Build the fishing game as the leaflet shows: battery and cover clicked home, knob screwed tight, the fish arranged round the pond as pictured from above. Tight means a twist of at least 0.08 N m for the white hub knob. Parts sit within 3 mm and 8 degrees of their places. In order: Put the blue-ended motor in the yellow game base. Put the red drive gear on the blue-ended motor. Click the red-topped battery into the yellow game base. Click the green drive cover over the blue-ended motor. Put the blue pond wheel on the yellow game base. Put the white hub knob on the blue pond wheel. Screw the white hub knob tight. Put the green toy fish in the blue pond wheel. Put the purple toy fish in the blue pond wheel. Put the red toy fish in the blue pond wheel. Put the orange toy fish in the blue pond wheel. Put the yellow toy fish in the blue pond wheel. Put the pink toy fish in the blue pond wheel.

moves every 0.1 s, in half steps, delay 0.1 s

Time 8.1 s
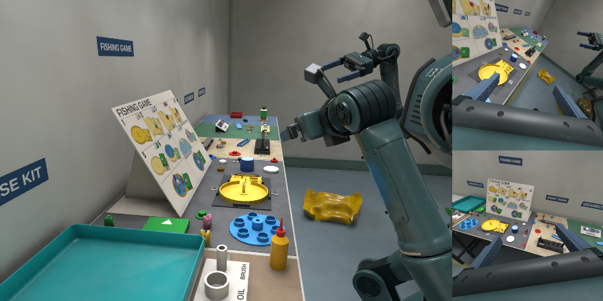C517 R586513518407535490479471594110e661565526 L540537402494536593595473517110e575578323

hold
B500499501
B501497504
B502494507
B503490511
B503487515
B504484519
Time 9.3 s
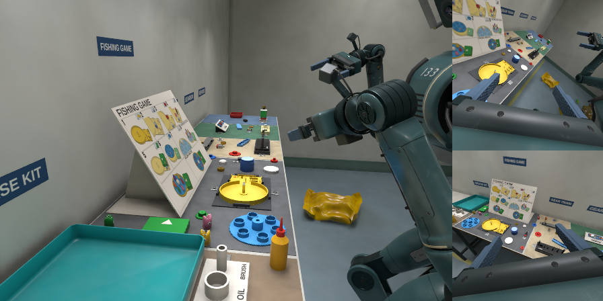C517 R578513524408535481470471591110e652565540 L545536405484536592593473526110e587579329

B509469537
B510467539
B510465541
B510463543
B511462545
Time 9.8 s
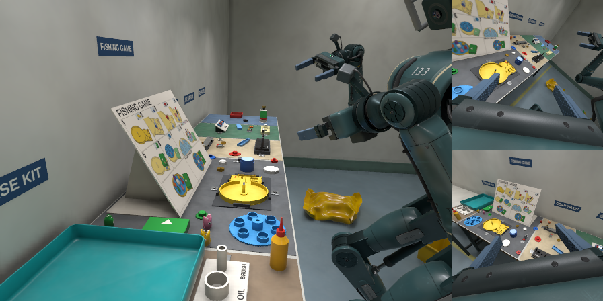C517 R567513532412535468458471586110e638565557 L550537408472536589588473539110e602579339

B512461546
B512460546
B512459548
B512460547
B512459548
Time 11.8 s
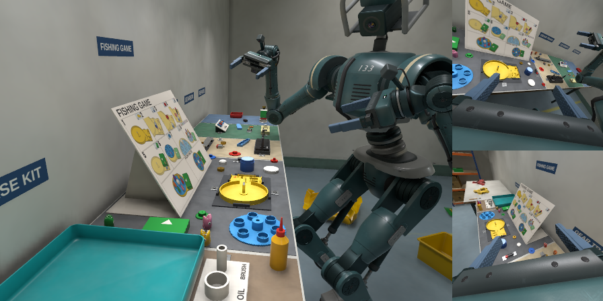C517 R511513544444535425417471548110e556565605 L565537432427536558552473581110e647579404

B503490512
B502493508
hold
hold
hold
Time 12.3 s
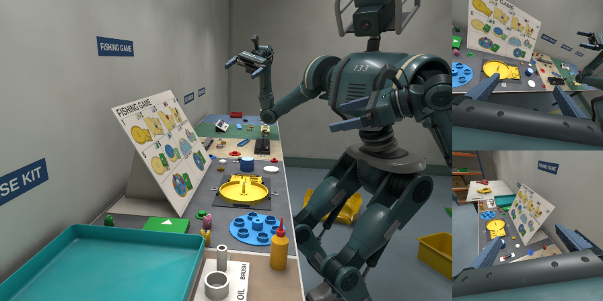C517 R507513544447535423415471545110e550565607 L565537434425537556549473583110e649579409

hold
R496500502501502498460
R475502506505518494460
R450504512508536486460
R425508518513554477460e471434528
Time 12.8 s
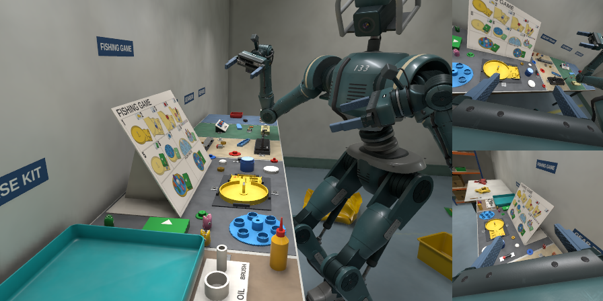C517 R505513545444537426417472548101e549564608 L566536434425536556549473583110e649578409

R415512523512566471460e458420518
R411522528511574466460e454416510
R420530529507574465460e460412507
R427540530502574464464e466416504
R434552530498574463500e469426494
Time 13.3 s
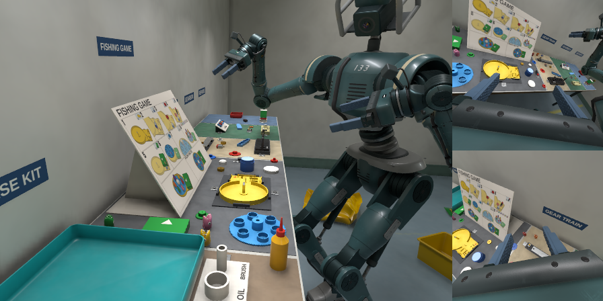C517 R485518550426560468450484585056e540544612 L566537434425536556549473583110e649578409

R443562529495570464500e473442487
R451570528490570464500e477452485
R458578526486570466500e483466487
R462584524482568468500e483484479
R464588520477566470500e484494478
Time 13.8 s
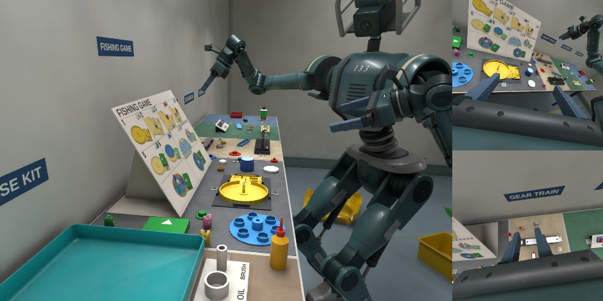C517 R470535558443582508509497600029e533529609 L566537434425536556549473583110e649579409

R464588518475566473500e483508472
R465586516471566478500e486522472
R466586514469564481500e491530476
R467588513465564486500
R471586508466562492500
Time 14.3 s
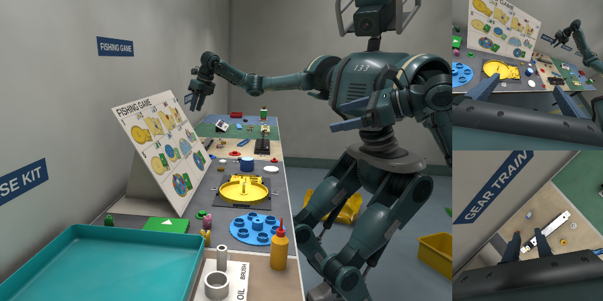C517 R460557563471595512565510576029e529532602 L566537434425536556549473583110e649579409

R476584505466558494500
R483580502468554498500
R490564500474542501500
R496544499483530502500
R498522499490516503500
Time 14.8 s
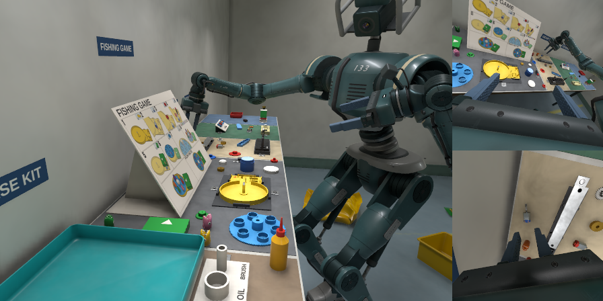C517 R455578564478597497592522531029e531542602 L566537434425536556549473583110e649579409

hold
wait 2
R500500500
hold
hold
R494520501500504500500
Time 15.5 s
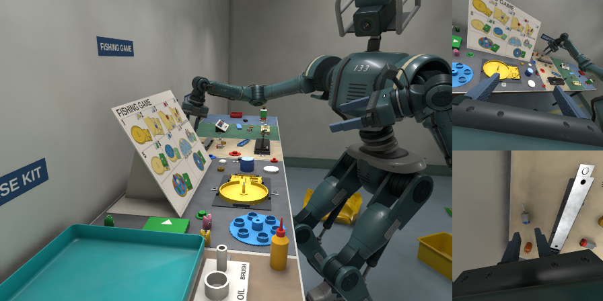C517 R455581564476597494594524524029e532543602 L566537434425536556549473583110e649579409

R486540502501510498500
R484546505
R484536505500504500500
R491520506
hold
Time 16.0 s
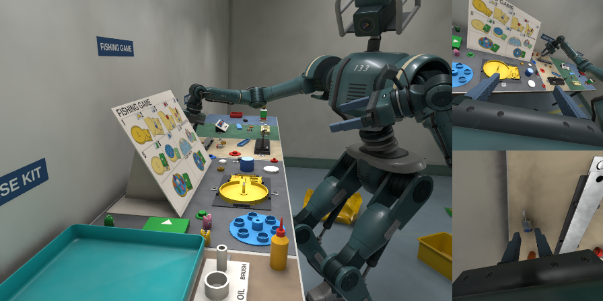C517 R451590565477597495595524519029e532545600 L566536434425536556549473583110e649579409

hold
hold
R500502500
R500504500
R500506500
R500508500
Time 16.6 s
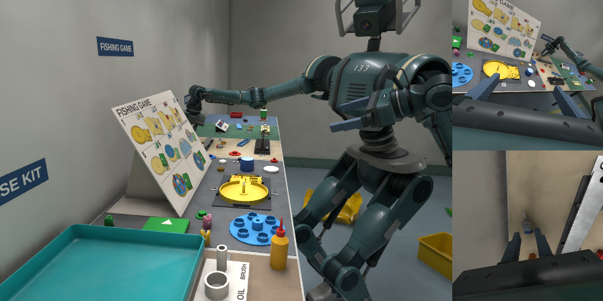C517 R451590565476597496595524519029e532546599 L566537434425536556549473583110e649579409

R500510500
R500508500
R500508500
R500508500
R500508500
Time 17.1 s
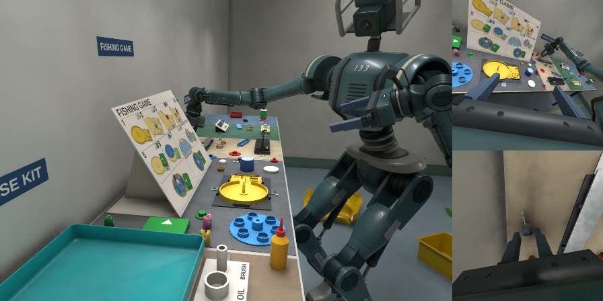C517 R451593565476597496595524519029e532546599 L566537434425536556549473583110e649579409

R500508500
R500508500
R500500500
hold
hold
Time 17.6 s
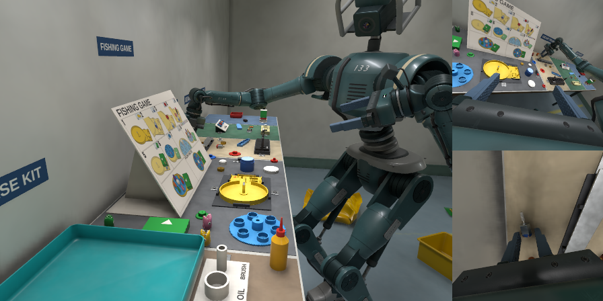C517 R451593565477597496595524519029e532547599 L566537434425536556549473583110e649579409

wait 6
R500500500500500500480
hold
hold
hold
hold
hold
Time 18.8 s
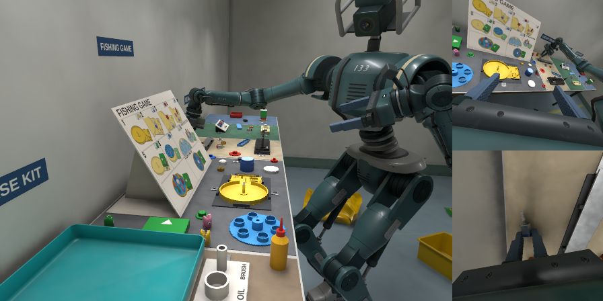C517 R451593565477597496595524519018e532547599 L566537434425536556549473583110e649579409

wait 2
R501470498
R505440494501496506500
R517424471508482519500
R535428444514468534500
R544432426516460542500
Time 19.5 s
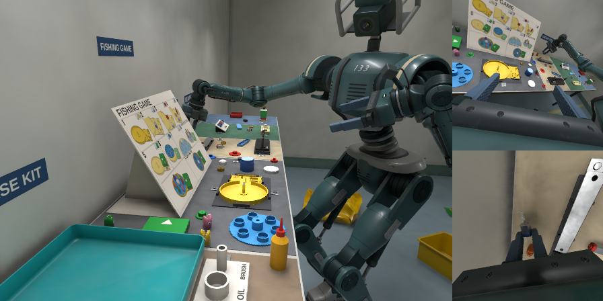C517 R454581561468595497591531528018e533544602 L566536434425536556549473583110e649579409

R547436422512460544500
R547438422504462544500
R544444426501464541500
R535454438497472533500
R526468457496482522500
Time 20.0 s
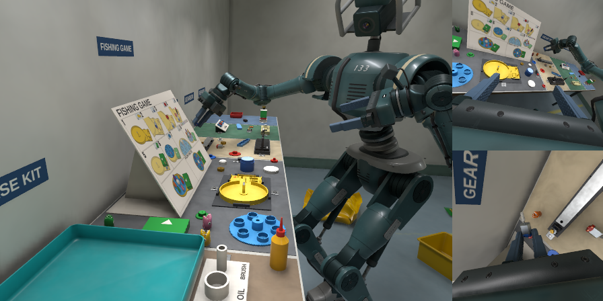C517 R466565540435575485556560557018e539544611 L566536434425536556549473583110e649579409

R514482475496490512500
R504494491499496504500
hold
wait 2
B500502499
B500504496
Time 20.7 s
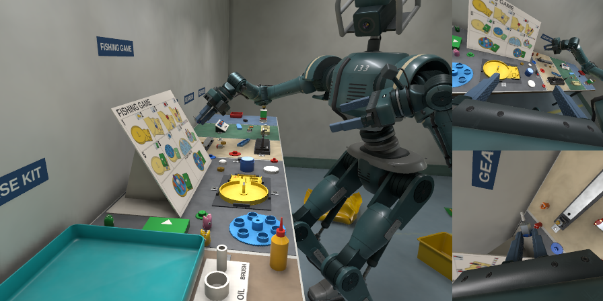C517 R468562537432571481550564559018e539544611 L566536434425536556549473583110e649579409

B500508493
B500511490
B500514487
B500517484
B500520481
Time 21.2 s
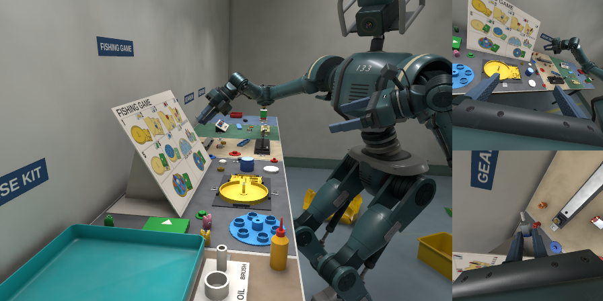C517 R470562537432571483552564557018e543544610 L565537432427536558551473582110e647579404

B500523479
B500526477
B500528475
B500530472
B500532470
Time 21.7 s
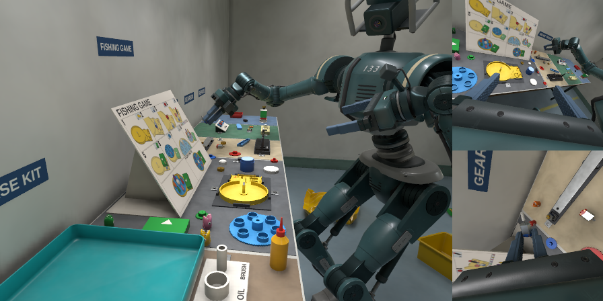C517 R476562538431571489556564553018e555544604 L562536425432536563557473577110e642579391

B501534469
B501536468
B501537466
B500539464
B500539463
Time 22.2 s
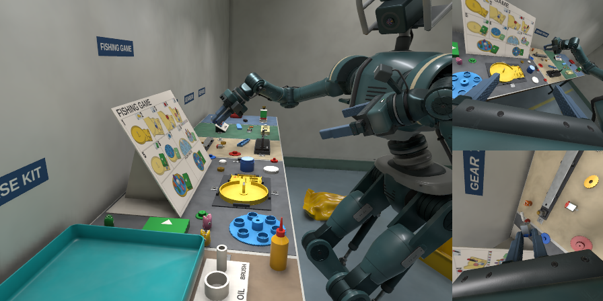C517 R485562537430571497562564546018e571544594 L557537415440536571566473570110e633579372

B501541463
B501541463
B501541463
B501541462
B501541462
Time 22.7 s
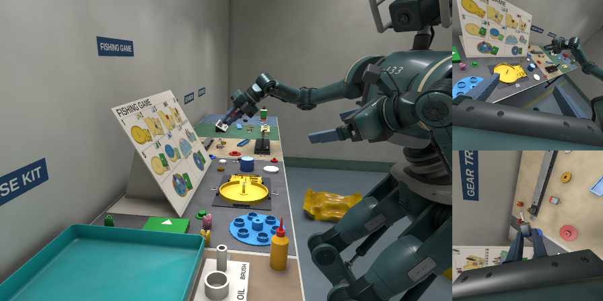C517 R495562536430571506568564537018e588544580 L550537405450536578575473561110e619579352

B500540463
B500540464
B501538465
B501537466
B501535467
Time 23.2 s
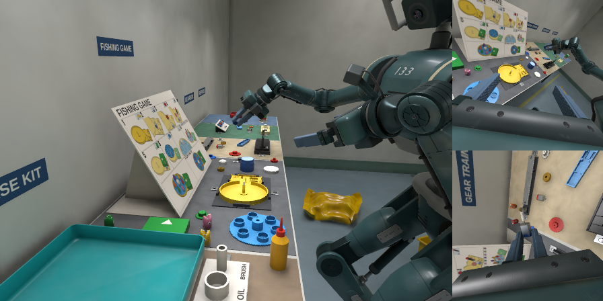C517 R505562533431571515572564528018e602544565 L542536396460536584582473550110e603578335

B500534469
B500531471
B500529473
B500527475
B500525478
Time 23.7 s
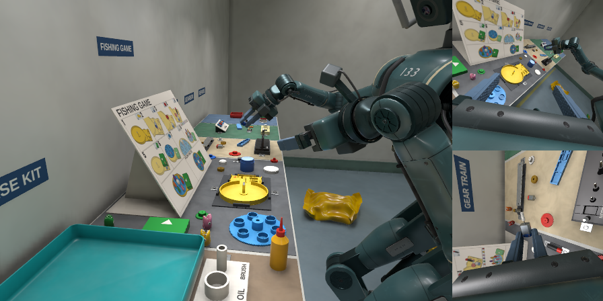C517 R512562530434571523575564520018e613544551 L534537390470536588587473541110e588579322

B500522480
B500519483
B500516485
B500513488
B500510491
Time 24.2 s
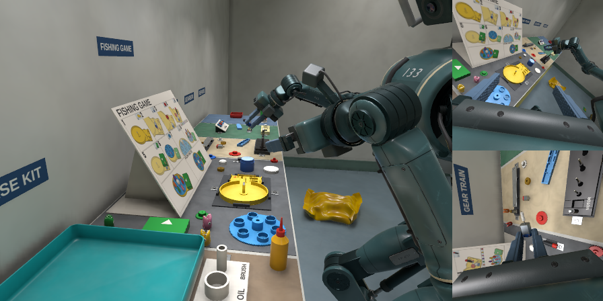C517 R517562527435571528576563514018e619544541 L529537386476536590590473535110e578579314

B500506494
hold
hold
hold
hold
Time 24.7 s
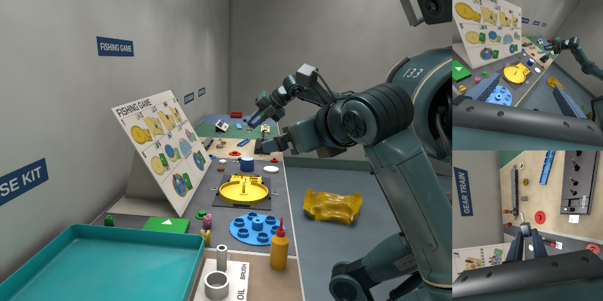C517 R518562527436571529576563513018e620544538 L528536385478536591590473533110e576579313

R500506470499482492500
R499514439496462482500
R499522409496444472500
R501526390497434465500
R504528380500428460500
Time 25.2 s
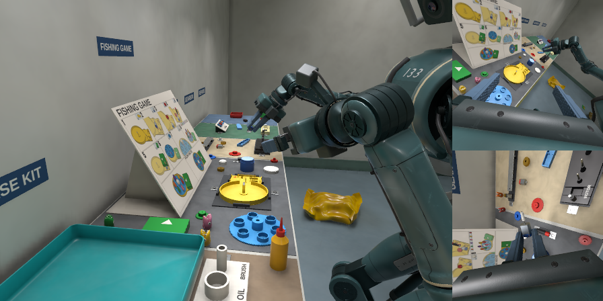C517 R518565516440579513578555530018e617544538 L528536385478536590590473533110e576579313

R505530375503426460500
R507528379509426462500
R507528382514428463500
R508526388518430463500
R507528389520432465500
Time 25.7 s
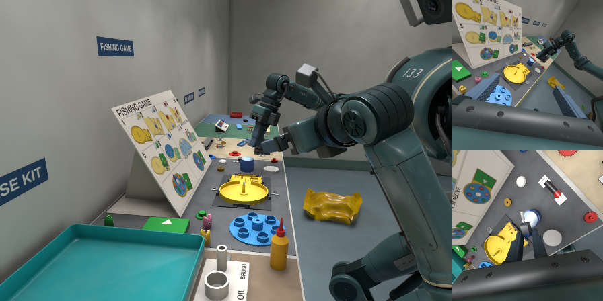C517 R520573485472595489557526578018e595544529 L528536385478536590590473533110e576579313

R505532398523436470500
R504540415523446477500e427474434
R503548447515466487500e458480460
R500550480
R500534497
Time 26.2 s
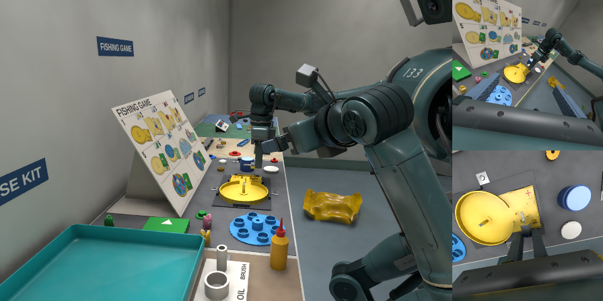C517 R521582461500600501514499599018e575539512 L528537385478536590590473533110e576579313

R500514500497500500500
hold
R499500502500500500500
hold
hold
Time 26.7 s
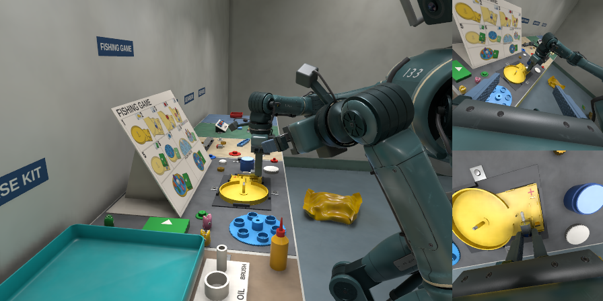C517 R521587461500600500513500599018e575541512 L528536385478536590590473533110e576579313

R500498500
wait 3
R502502501
R503506502
R502508504500498500500
R500510503
R500510500
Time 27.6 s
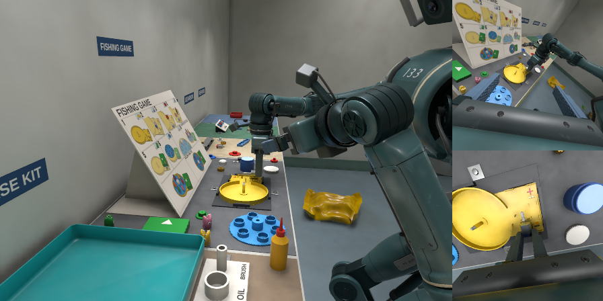C517 R521587461500600500513500599018e576542512 L528537385478536590590473533110e576579313

R500510500
R500510500
R500510500
R500510500
R500510500
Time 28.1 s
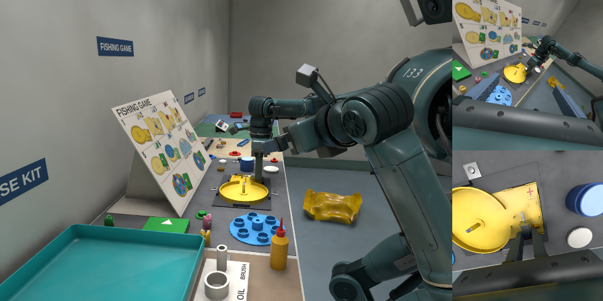C517 R521590462500600500512500599018e576543512 L528537385478536590590473533110e576579313

R500508500
R500504500
hold
hold
R500502500500500500510
R500502500500500500507
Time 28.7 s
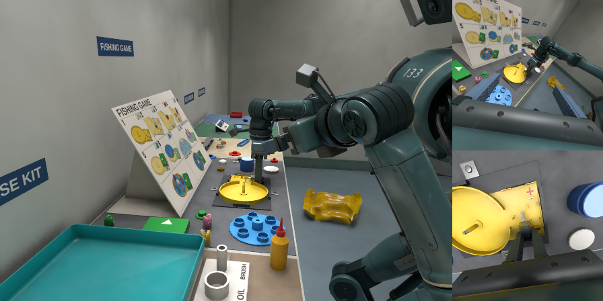C517 R521591462500600500512500599018e576543512 L528536385478536590590473533110e576579313

hold
hold
hold
hold
R502470501
R506446509502502504500
